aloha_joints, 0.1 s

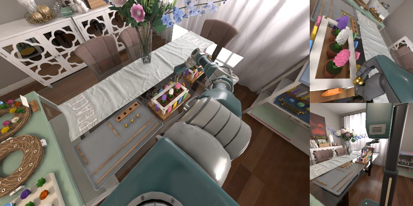R joints 8 64 -4 42 109 -83 -107, 372 -593 122, 4 3 -100, 55 83 5, 20, tips 15 28 124, 24 62 126, 6 63 125, -10 43 56, -22 42 51. Torso joints 810. Base. Head -46 60. Camera 98 -55 754, 34 -35 -87, -72 -69 0
[0.147, 1.125, -0.077, 0.741, 1.895, -1.442, -1.859, 0.20, 0.015, 0.028, 0.124, 0.024, 0.062, 0.126, 0.006, 0.063, 0.125, -0.010, 0.043, 0.056, -0.022, 0.042, 0.051, 0.810, 0.000, 0.000, 0.000, -0.803, 1.051]

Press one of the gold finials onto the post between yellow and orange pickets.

[0.128, 1.145, -0.074, 0.763, 1.918, -1.442, -1.846, 0.24, 0.015, 0.027, 0.124, 0.024, 0.065, 0.126, 0.007, 0.066, 0.125, -0.010, 0.043, 0.056, -0.021, 0.042, 0.051, 0.810, 0.000, 0.000, 0.000, -0.803, 1.051]
